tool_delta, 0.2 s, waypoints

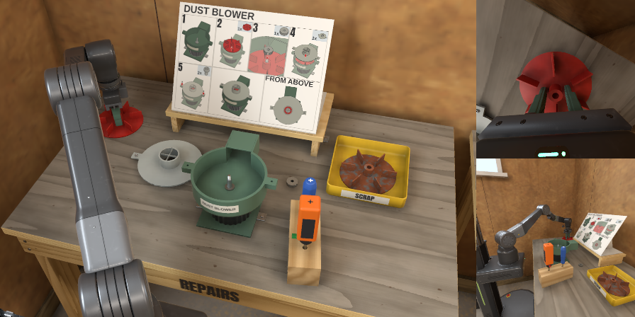R -394 978 1178, 0 100 0, -26 0 97, 36. Base. Camera 997, -2 70 71, 100 3 0

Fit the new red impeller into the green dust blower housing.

R500500501500500500464 B500500500
